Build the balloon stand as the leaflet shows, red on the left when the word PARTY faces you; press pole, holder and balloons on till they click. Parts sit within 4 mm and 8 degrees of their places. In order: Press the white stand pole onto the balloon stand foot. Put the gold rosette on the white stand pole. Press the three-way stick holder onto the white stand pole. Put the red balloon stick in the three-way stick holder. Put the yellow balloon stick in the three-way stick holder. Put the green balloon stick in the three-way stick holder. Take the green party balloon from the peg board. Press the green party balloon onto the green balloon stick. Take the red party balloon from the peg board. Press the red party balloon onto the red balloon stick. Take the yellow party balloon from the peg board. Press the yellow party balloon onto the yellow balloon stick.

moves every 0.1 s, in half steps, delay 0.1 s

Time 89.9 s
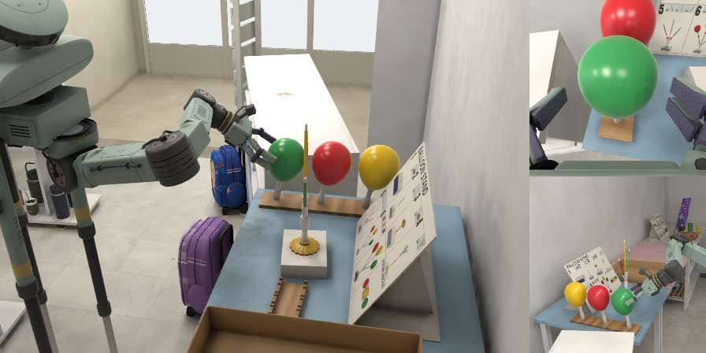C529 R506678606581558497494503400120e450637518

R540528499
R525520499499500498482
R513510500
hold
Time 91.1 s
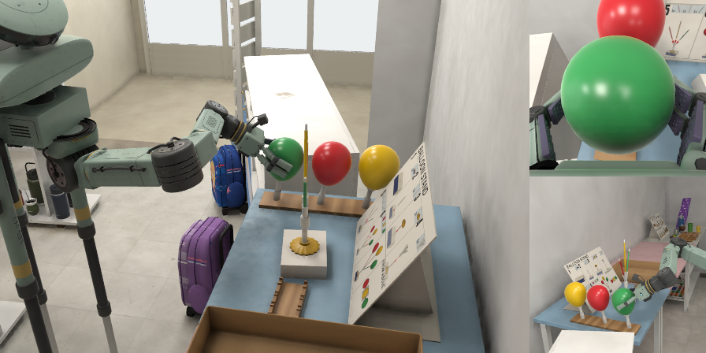C529 R513682605584554496494502400103e451639518

R504468499
R506462498
R506464498e490478497
R504470499
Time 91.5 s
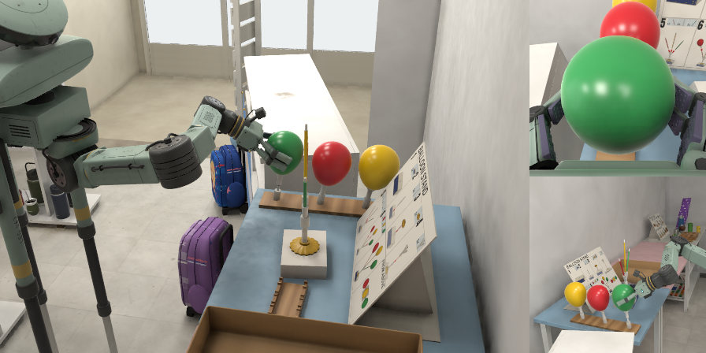C529 R513675605585552496494502400103e450635518

R502482499
hold
R502500499
hold
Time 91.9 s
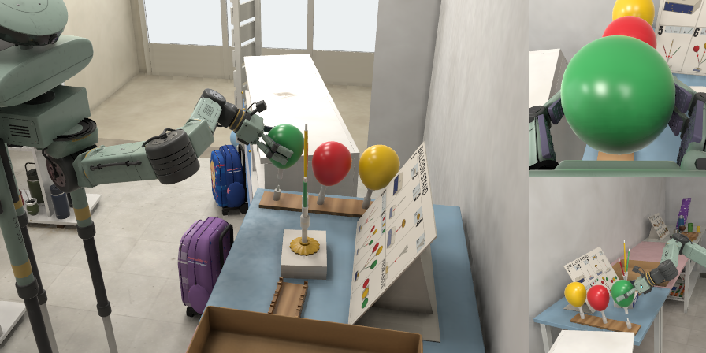C529 R513672605585552496494502400103e449634518

hold
hold
R496492482504502499500
R491480463506504498500
R487468439510506499500
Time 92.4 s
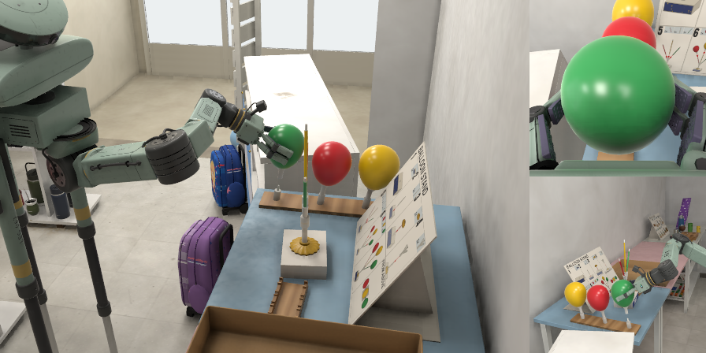C529 R513672604586552496494503400103e448634517

R483460421512506498500
R480456409514508497500
R482454407514510497500
R483452404514510497500
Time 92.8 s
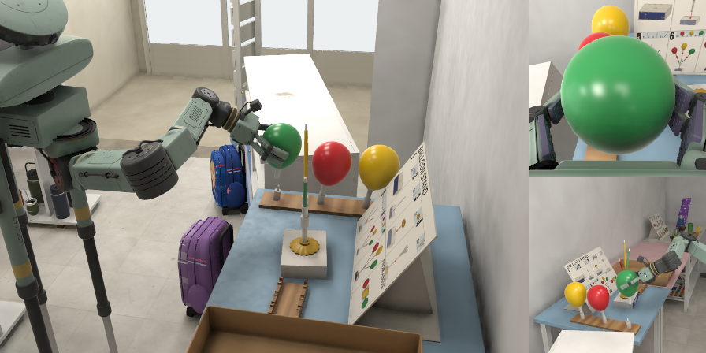C529 R510664589586550497489511401103e437636503

R482454402512508498500
R483456404512508498500e413520442
R484454402512508498500
R487456403510508499500
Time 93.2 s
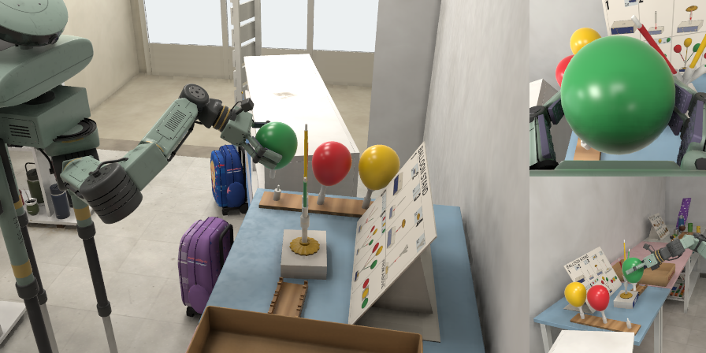C529 R506653567587549496483522404103e415641487

R489456398510508499500
R493458403510506499500
R497456401508506497500
R505454401508506497500
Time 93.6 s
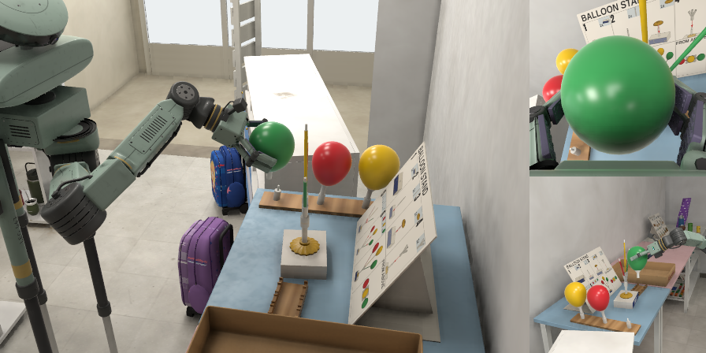C529 R504645549587549496479528406103e403646481

R512456402510508499500
R518454402512508498500
R523454405512508498500
R530452406512510498500
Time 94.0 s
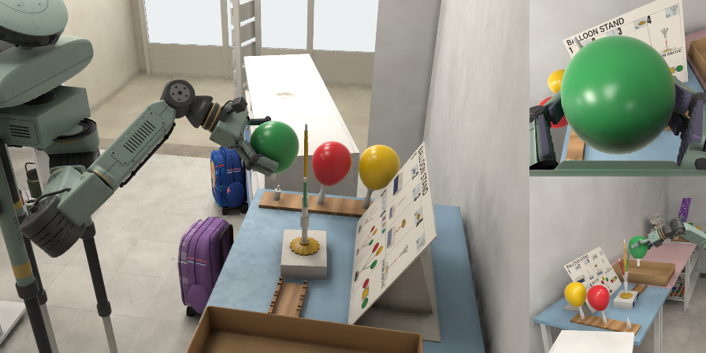C529 R506635526588548495475536410103e394651478

R535452407513510495500
R539452412513510495500
R539456414514510497500
R540460422514510497500
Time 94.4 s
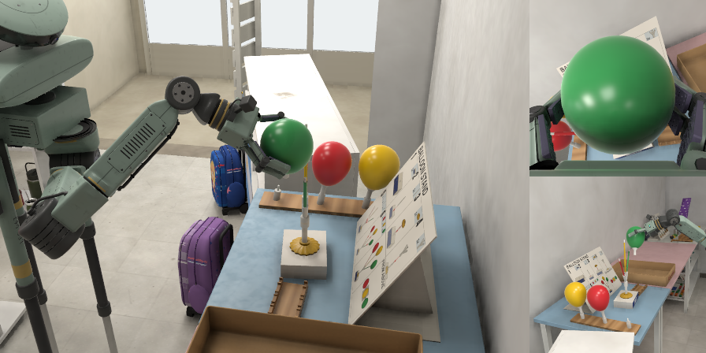C529 R513626509588547494471544415103e395651478

R537472436511508496500
R526492465507506495500
R517510488
hold
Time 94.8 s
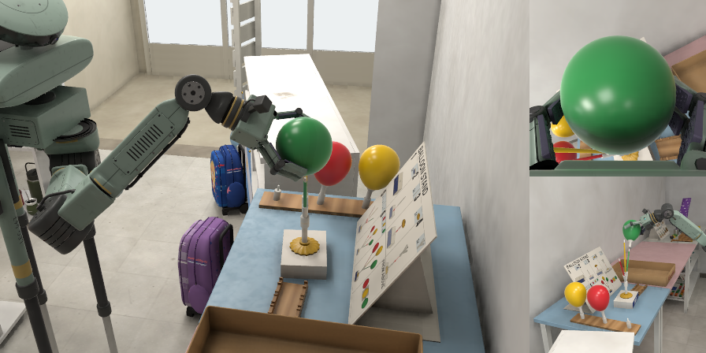C529 R520621496588546493467552421105e399650479

R503506501500502500500
R501500502500500500506
R501500502500500500500
hold
